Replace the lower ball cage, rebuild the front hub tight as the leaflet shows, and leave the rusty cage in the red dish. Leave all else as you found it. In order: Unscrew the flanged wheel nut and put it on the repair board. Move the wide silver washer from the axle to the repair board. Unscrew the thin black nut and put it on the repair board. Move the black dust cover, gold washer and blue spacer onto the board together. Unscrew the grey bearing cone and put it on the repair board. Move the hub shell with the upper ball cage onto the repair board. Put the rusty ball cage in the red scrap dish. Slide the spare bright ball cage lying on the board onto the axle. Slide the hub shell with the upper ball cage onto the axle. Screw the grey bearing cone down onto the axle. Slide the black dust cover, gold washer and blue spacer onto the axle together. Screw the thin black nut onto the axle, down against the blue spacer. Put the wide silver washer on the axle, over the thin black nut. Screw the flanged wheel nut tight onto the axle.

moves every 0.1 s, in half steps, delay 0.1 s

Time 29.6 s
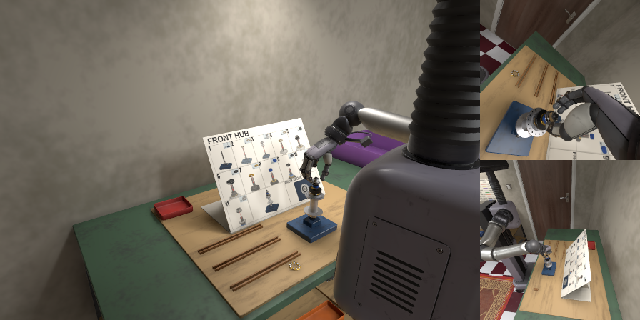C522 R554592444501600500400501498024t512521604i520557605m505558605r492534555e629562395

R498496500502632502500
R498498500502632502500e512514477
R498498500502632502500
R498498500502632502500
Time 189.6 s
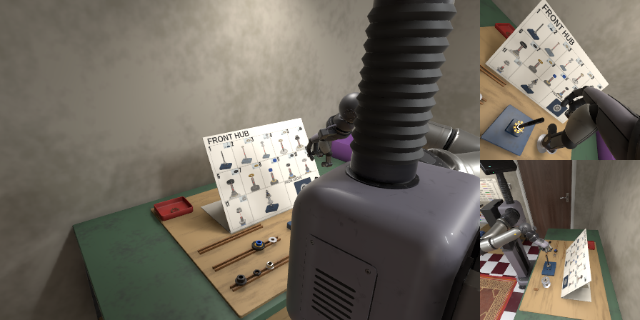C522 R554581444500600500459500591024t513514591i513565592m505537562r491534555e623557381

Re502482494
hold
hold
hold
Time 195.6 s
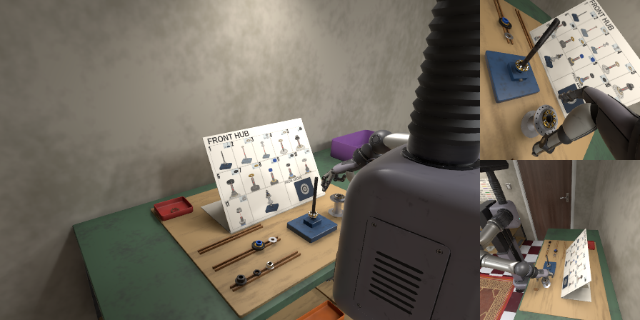C522 R579613464500600500413500549081t513489603i520588605m505590605r491534555e633555390

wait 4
R500510502t500510501i500495500m500491500
R502522504m500490500
R502536502i500496500m500495500
R502544500i500500499m500496500
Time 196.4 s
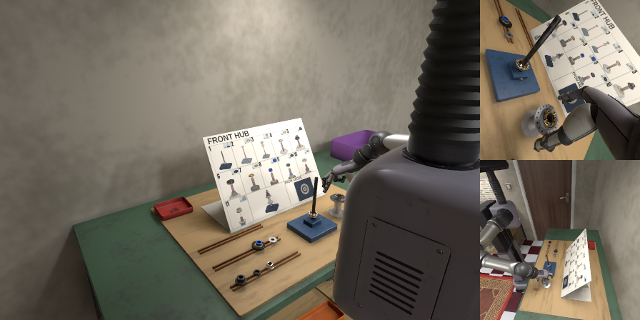C522 R579615464500600500413500549071t513498604i519581607m505581605r491534555e633555391

R500534498i501502498m500498500
Rt500501500i501505498m500499500
R498504500t500505501i500504499m500498500
Rt500500501i500500499m500499500
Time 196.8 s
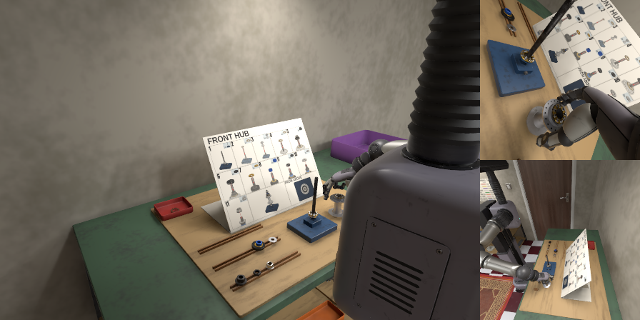C522 R579620464500600500413500549069t513500604i520582606m505580605r491534555e632555392

Rt500499500
hold
Rt500503500i500496500m500495500
Rt500504500i500495500
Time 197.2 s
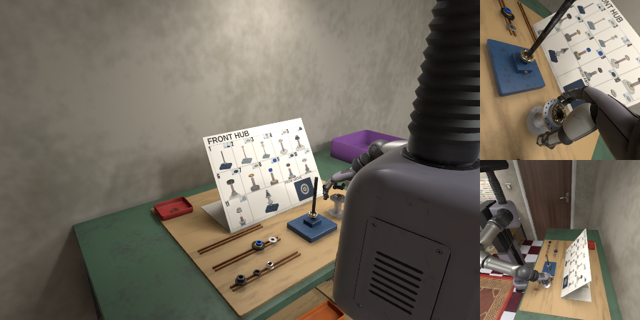C522 R579620465500600500413500549067t513500605i520581605m505579605r491534555e632555392

Rt500505500i500495500m500495500
Rt500504500i500496500m500495500
Rt500504500i500495500m500495500
Rt500504500i500495500m500495500
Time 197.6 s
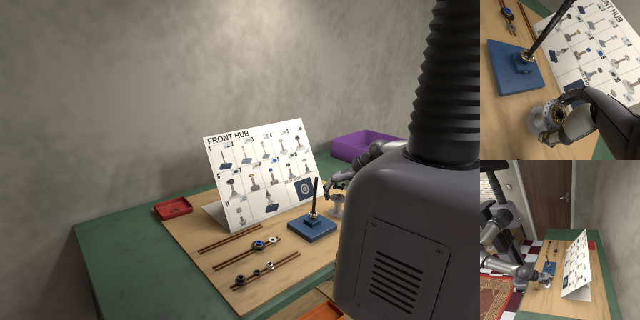C522 R579620465500600500413500549056t513505605i520575605m505572605r491534555e632555392

Rt500504500i500495500m500495500
Rt500504500i500495500m500495500
Rt500504500i500495500m500495500
Rt500501500i500499500m500499500
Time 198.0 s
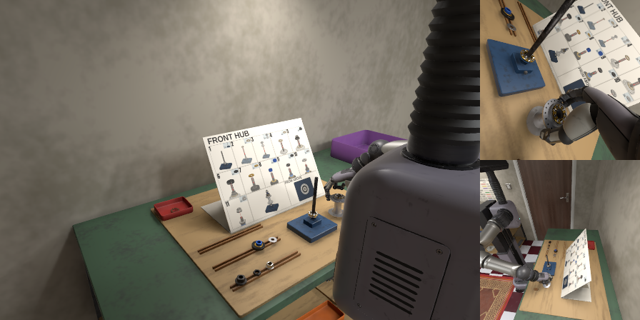C522 R579620465500600500413500549047t513508605i520569605m505567605r491534555e632555392

Rt500506500i500498500m500499500r500500499
Rt500508500r500500497
R498494498i500497500m500497499
R498488498t500507499i500496500m500496499
R498478498i499495500r500500498
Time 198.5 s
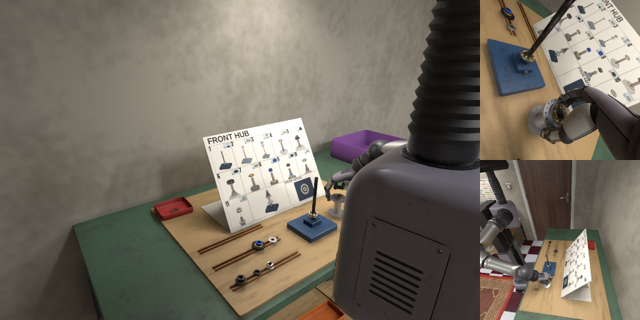C522 R579620465500600500413500549044t513510605i520569605m505565605r491534552e632555392

R498466498t501507499i499494499r500500498
R492446495500492500500r500500498
R481418489500476500500t501507500i500494500m500497500r500500498
R469394482500460500500
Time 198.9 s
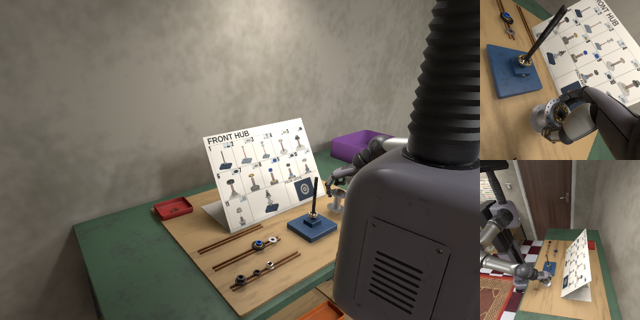C522 R579614464500600500412500547041t513512604i520567605m505563605r491534550e633555391

R461376477500450500500
R457368475500444500500m500499500r500501499
R455364475500442500500
R450366473500440500500
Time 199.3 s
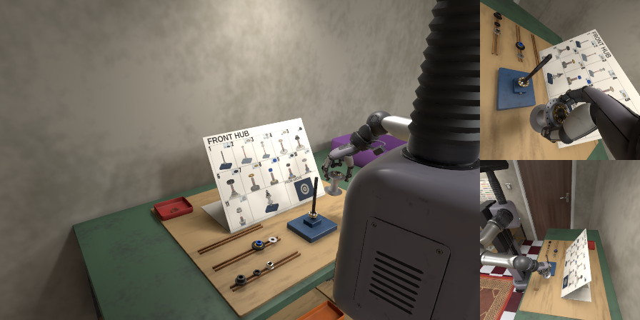C522 R573594461500600501402500520040t513512605i520567606m505562605r491535549e631552394

R440372466498438500500
R423398455500436496500
R403434444501436492500
R396470439503444488500
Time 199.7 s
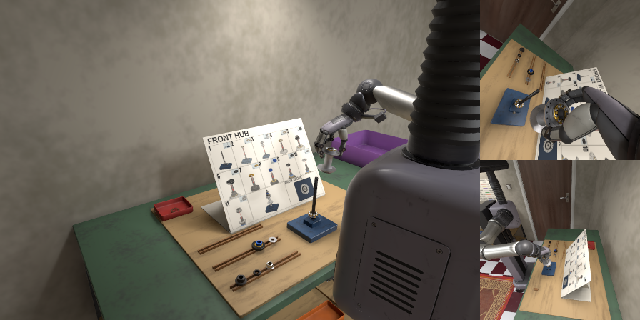C522 R563575455501600501401501485040t513512605i520567606m505562605r491535548e624547403

R403494444503454488500
R431502457503468490500
R461502475
R485500487
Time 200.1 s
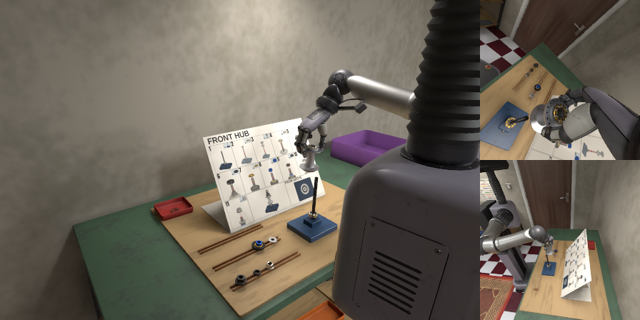C522 R548573447507600503409508460040t513512605i520567606m505562605r491535548e617542408

hold
hold
R498498498
hold
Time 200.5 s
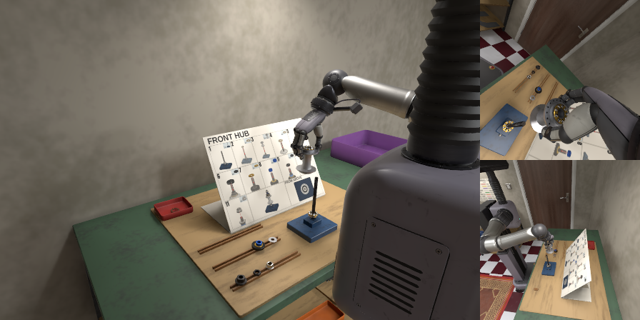C522 R547573446507600504409508459040t513512605i520567606m505562605r491535548e617542408

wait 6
R500496496
hold
hold
hold
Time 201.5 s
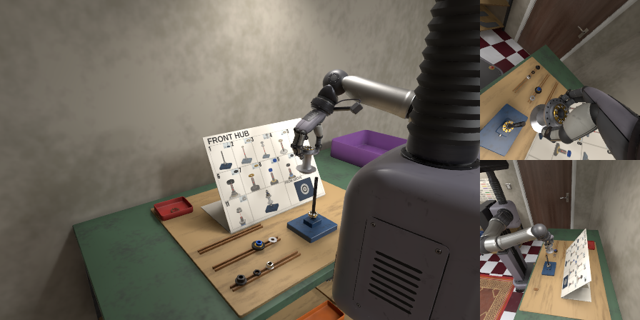C522 R547573446507600504409508459040t513512605i520567606m505562605r491535548e617542408

hold
R510502497
R524508496498500498500
R539512492
R543514493498500498500
